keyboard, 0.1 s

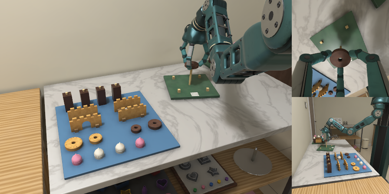R 190 399 925, -1 100 1, 58 1 -81, 52, tips 0 -35 152, 30 17 152, -29 17 152. Base. Camera 514, 0 52 85, 100 0 0

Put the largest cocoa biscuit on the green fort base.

> d1 f1 w1 x15
